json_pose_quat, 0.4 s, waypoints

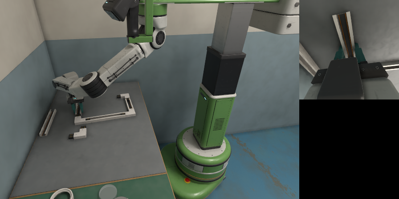R 782 -117 15, 0 0 -100, -100 -9 0, 34. Base. Camera 517 957 718, -16 -84 -52, -98 18 0
{"arm": {"position": [0.782, -0.117, 0.015], "rotation": [0.000, -0.737, 0.676, 0.000], "gripper": 0.034}, "base": [0.000, 0.000, 0.000]}

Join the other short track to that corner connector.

{"arm": {"position": [0.780, -0.097, 0.014], "gripper": 0.000}}
